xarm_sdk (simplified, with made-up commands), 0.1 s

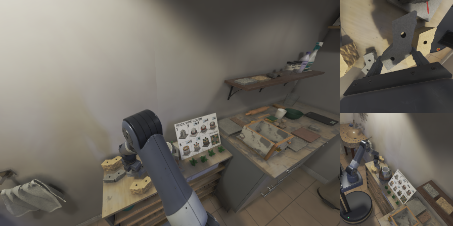R 489 161 116, 1 0 -100, -77 -64 -1, 78. Base. Camera 23 118 829, 77 -34 -54, -40 -92 0
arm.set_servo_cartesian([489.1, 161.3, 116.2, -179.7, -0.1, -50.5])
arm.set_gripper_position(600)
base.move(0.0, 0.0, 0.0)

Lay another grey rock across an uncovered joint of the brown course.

arm.set_servo_cartesian([489.3, 159.8, 176.4, -179.8, -0.2, -50.4])
arm.set_gripper_position(469)
